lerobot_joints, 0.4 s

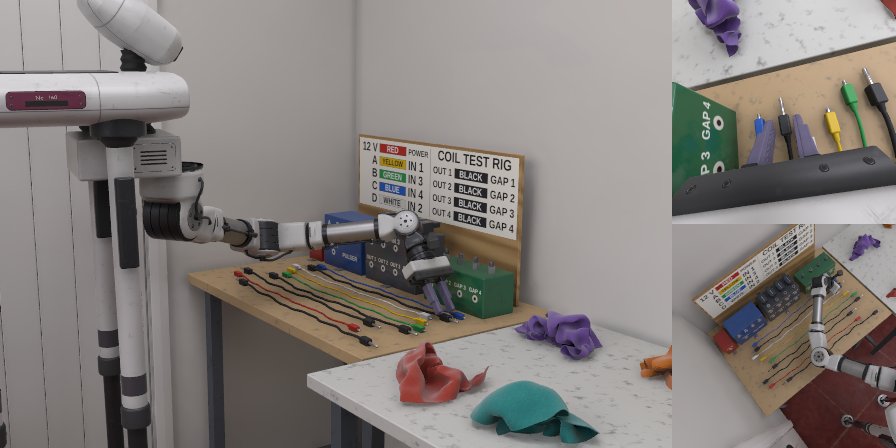R joints -45 70 78 82 82 71 49, 849 -89 31, 12 -62 -77, -98 -19 0, 26. Torso joints 620. Base. Camera -157 -1826 617, 38 90 -19, 92 -39 0
{"j1.pos": -45.2, "j2.pos": 70.1, "j3.pos": 78.1, "j4.pos": 81.8, "j5.pos": 82.5, "j6.pos": 71.2, "j7.pos": 48.9, "grip.pos": 23, "t1.pos": 619.8, "forward.pos": 0.0, "left.pos": 0.0, "turn_left.pos": 0.0}

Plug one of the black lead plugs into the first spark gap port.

{"j1.pos": -45.3, "j2.pos": 69.2, "j3.pos": 78.8, "j4.pos": 81.4, "j5.pos": 83.1, "j6.pos": 70.4, "j7.pos": 49.7, "grip.pos": 23, "t1.pos": 619.9, "forward.pos": 0.0, "left.pos": 0.0, "turn_left.pos": 0.0}
